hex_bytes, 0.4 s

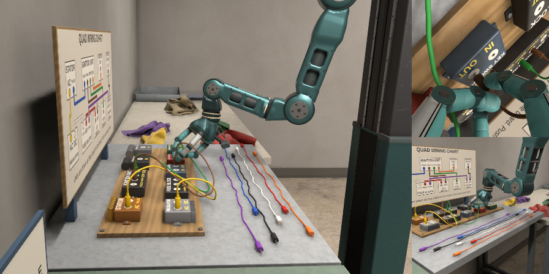R -72 363 1195, -63 69 -36, -60 -73 -34, 12, tips 0 15 131, 12 7 152, -12 7 152. Base. Camera 1310, 1 24 97, 100 -3 0

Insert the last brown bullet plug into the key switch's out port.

800800800800800800DBD8007F881382180F8087C9827808800800800
